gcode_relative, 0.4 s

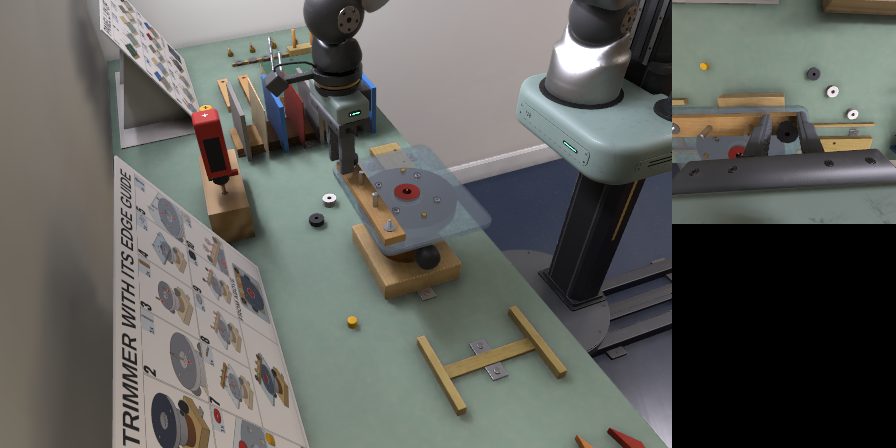R 623 155 176, 0 0 -100, 7 -100 0, 31. Base. Camera 837 805 641, -22 -72 -66, -94 33 -5

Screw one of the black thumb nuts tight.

G91 G1 X-26.8 Y-7.4 Z-0.6
